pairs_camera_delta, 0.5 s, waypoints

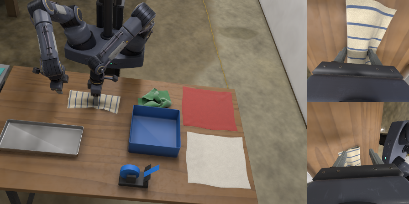R -441 -84 1565, -9 26 96, 8 -96 27, 70. L -287 -19 1666, -12 68 73, -3 73 -68, 66. Base. Camera 1248, 12 -68 -73

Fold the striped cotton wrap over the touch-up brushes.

L: position x=+1 y=+1 z=+0 rotation rx=-0.2 ry=-0.2 rz=+0.2 grip=-8 | base forward=+0 left=+0 turn_left=+0.0
